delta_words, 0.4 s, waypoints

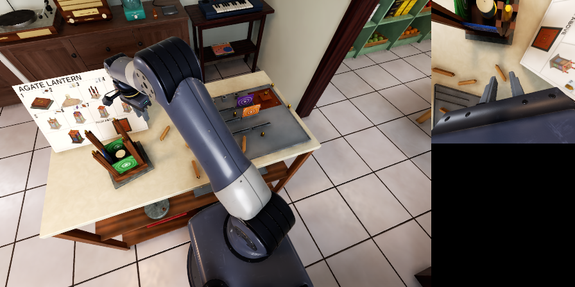R -294 587 515, -1 100 0, -85 -1 53, 28. Base. Camera 757, 0 84 55, 100 0 0

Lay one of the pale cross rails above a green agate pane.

R right 53 down 121 away 40 ccw 12 B500500500
